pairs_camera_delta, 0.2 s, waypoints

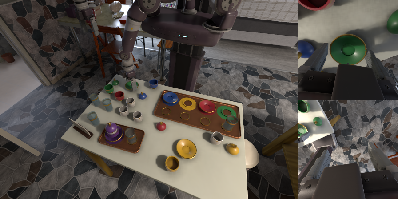R -355 -412 839, 4 67 74, -83 -39 40, 94. L -118 -102 907, 5 67 74, -46 -64 61, 94. Base. Camera 1433, -4 -67 -74

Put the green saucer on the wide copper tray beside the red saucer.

R: position x=+0 y=+0 z=+0 | L: position x=+0 y=+6 z=+7 rotation rx=+0.0 ry=-0.2 rz=+0.2 | base forward=+0 left=+0 turn_left=+0.0
